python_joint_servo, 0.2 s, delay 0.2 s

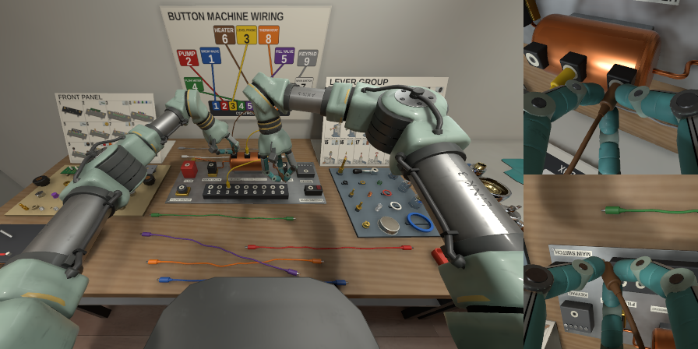R joints 102 8 -99 73 -122 130 140, 517 -59 164, -16 -24 -96, 52 80 -29, 9, tips 0 -14 145, 9 6 145, -9 7 145. L joints 81 19 -65 47 -121 90 119, 719 117 120, 25 -43 -87, -46 74 -50, 12, tips 0 13 143, 12 -8 145, -11 -8 145. Torso joints 306. Base. Head 0 42. Camera 111 1 546, 73 0 -68, 0 -100 0
right.servo_j([1.778, 0.142, -1.721, 1.278, -2.131, 2.274, 2.443])
right.gripper.move(0.009)
right.move_thumb(0.000, -0.014, 0.145)
right.move_index(0.009, 0.006, 0.145)
right.move_middle(-0.009, 0.007, 0.145)
left.servo_j([1.421, 0.327, -1.135, 0.827, -2.110, 1.571, 2.080])
left.gripper.move(0.012)
left.move_thumb(0.000, 0.013, 0.143)
left.move_index(0.012, -0.008, 0.145)
left.move_middle(-0.011, -0.008, 0.145)
torso.move(0.306)
base.move(0.000, 0.000, 0.000)
head.move(0.001, 0.741)

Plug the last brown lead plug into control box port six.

right.servo_j([1.778, 0.143, -1.720, 1.281, -2.131, 2.274, 2.445])
right.gripper.move(0.000)
right.move_thumb(0.000, -0.006, 0.141)
right.move_index(-0.005, 0.002, 0.137)
right.move_middle(0.006, 0.000, 0.135)
left.servo_j([1.460, 0.337, -1.141, 0.843, -2.106, 1.609, 2.084])
left.gripper.move(0.011)
left.move_thumb(0.000, 0.012, 0.143)
left.move_index(0.011, -0.009, 0.144)
left.move_middle(-0.011, -0.009, 0.144)
